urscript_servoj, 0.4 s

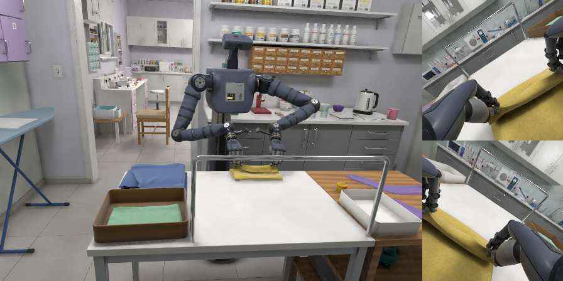R joints 11 25 -50 122 -20 -77 66, 464 -83 67, 30 8 -95, 95 -14 28, 0, tips 15 39 125, 21 52 126, 4 53 125, -13 47 121, -28 49 109. L joints 65 46 -106 118 -2 -55 99, 496 94 67, 24 -19 -95, -94 21 -28, 0, tips 16 -42 125, 23 -53 127, 4 -53 126, -13 -47 122, -28 -49 109. Torso joints 743. Base. Camera 1665 -623 614, -91 28 -31, 28 96 4
servoj([0.1876, 0.4422, -0.8700, 2.1260, -0.3441, -1.3512, 1.1493]) # right
rq_move(255) # right
set_thumb([0.015, 0.039, 0.125]) # right
set_index([0.021, 0.052, 0.126]) # right
set_middle([0.004, 0.053, 0.125]) # right
set_ring([-0.013, 0.047, 0.121]) # right
set_little([-0.028, 0.049, 0.109]) # right
servoj([1.1425, 0.8010, -1.8504, 2.0558, -0.0307, -0.9517, 1.7231]) # left
rq_move(255) # left
set_thumb([0.016, -0.042, 0.125]) # left
set_index([0.023, -0.053, 0.127]) # left
set_middle([0.004, -0.053, 0.126]) # left
set_ring([-0.013, -0.047, 0.122]) # left
set_little([-0.028, -0.049, 0.109]) # left
set_torso([0.743])
set_base([0.000, 0.000, 0.0000])

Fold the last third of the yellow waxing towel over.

servoj([0.1418, 0.4427, -0.8814, 2.1192, -0.3531, -1.3418, 1.1680]) # right
set_thumb([0.019, 0.071, 0.109]) # right
set_index([0.019, 0.033, 0.118]) # right
set_middle([0.005, 0.045, 0.121]) # right
set_ring([-0.013, 0.048, 0.121]) # right
servoj([1.1138, 0.8043, -1.8736, 2.0613, -0.0364, -0.9584, 1.7323]) # left
set_thumb([0.020, -0.074, 0.108]) # left
set_index([0.019, -0.032, 0.117]) # left
set_middle([0.005, -0.042, 0.121]) # left
set_ring([-0.013, -0.048, 0.122]) # left
set_little([-0.028, -0.050, 0.109]) # left
set_base([0.000, 0.000, -0.0005])
